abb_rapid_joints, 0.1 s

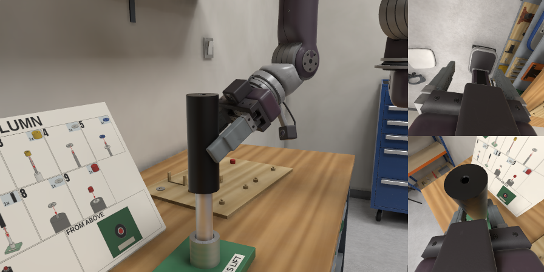R joints 45 26 39 114 -12 -54 0, 402 -479 218, 68 -45 -57, -55 -84 1, 49. L joints -6 14 29 111 0 26 6, 382 157 231, 0 0 -100, 0 -100 0, 94. Torso joints 815. Base. Camera 879 -250 356, -88 -43 -22, -44 90 -2
T_ROB_R: MoveAbsJ [45.1,25.6,39.2,114.1,-11.8,-54.0,-0.1], vmax, fine, tool0;
T_ROB_R: g_MoveTo 49.3;
T_ROB_L: MoveAbsJ [-5.5,14.2,29.1,110.8,-0.1,25.9,5.5], vmax, fine, tool0;
T_ROB_L: g_MoveTo 94.0;
Set_torso [814.7];
Set_base [0.0,0.0,0.0];

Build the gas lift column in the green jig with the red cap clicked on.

T_ROB_R: MoveAbsJ [45.0,29.9,41.2,111.0,-11.3,-57.2,-0.9], vmax, fine, tool0;
T_ROB_R: g_MoveTo 39.2;
